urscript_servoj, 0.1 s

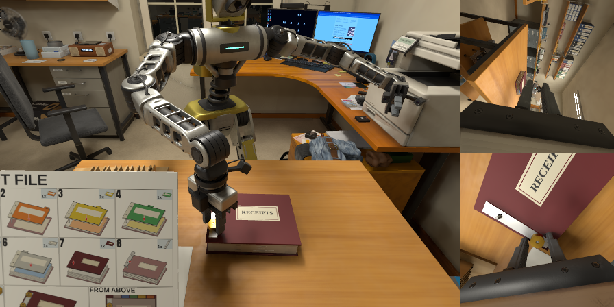R joints 77 34 -82 52 -99 85 -90, 580 -306 866, 0 0 -100, 95 31 0, 36. L joints 47 74 -61 63 -4 66 -18, 516 417 988, 58 -80 -11, 3 -11 99, 19. Torso joints 404. Base. Camera 954 -458 1327, -74 39 -55, 46 89 1
servoj([1.3523, 0.6002, -1.4248, 0.9148, -1.7261, 1.4774, -1.5751]) # right
rq_move(171) # right
servoj([0.8140, 1.2843, -1.0626, 1.0990, -0.0668, 1.1567, -0.3129]) # left
rq_move(212) # left
set_torso([0.404])
set_base([0.000, 0.000, 0.0000])

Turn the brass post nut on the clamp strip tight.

servoj([1.3520, 0.6006, -1.4248, 0.9156, -1.7264, 1.4768, -1.5764]) # right
rq_move(254) # right
set_base([0.000, 0.000, -0.0001])
